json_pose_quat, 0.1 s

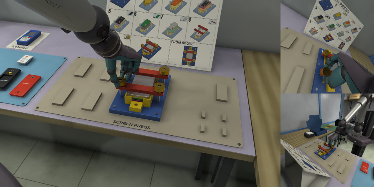R 510 129 77, -1 0 -100, 98 18 -1, 22, tips 12 28 124, 24 64 125, 7 65 125, -10 43 56, -22 42 51. Camera 105 -317 503, 58 53 -62, 68 -73 2
{"arm": {"position": [0.510, 0.129, 0.077], "rotation": [0.005, -0.640, -0.768, 0.003], "gripper": 0.022, "thumb": [0.012, 0.028, 0.124], "index": [0.024, 0.064, 0.125], "middle": [0.007, 0.065, 0.125], "ring": [-0.010, 0.043, 0.056], "little": [-0.022, 0.042, 0.051]}}

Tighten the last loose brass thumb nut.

{"arm": {"rotation": [0.005, -0.738, -0.675, 0.003], "gripper": 0.007, "thumb": [0.023, 0.062, 0.110], "index": [0.021, 0.047, 0.119], "middle": [0.006, 0.047, 0.117], "ring": [-0.010, 0.042, 0.056]}}
